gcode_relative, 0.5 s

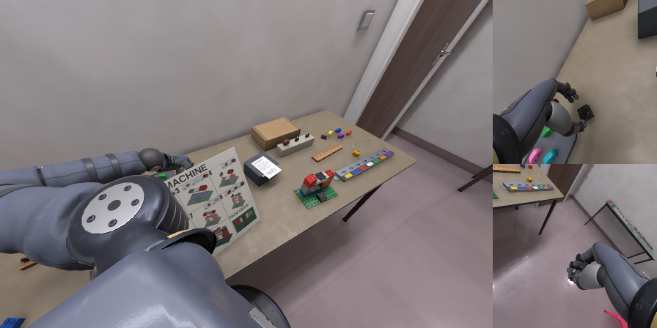R 396 -361 266, 0 0 -100, 100 0 0, 0, tips 16 43 123, 24 51 125, 6 49 125, -10 42 60, -22 40 55. L 240 563 56, 0 -1 -100, -81 -58 1, 47, tips 15 -16 125, 23 -78 125, 7 -78 126, -10 -40 66, -21 -39 59. Base. Head 46 46. Camera 106 57 599, 49 50 -72, 72 -70 0

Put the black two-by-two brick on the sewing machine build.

T2 G91 G1 X-0.4 Y0.8 Z-32.1 A0.3 B-0.3 C0.5 S46.9
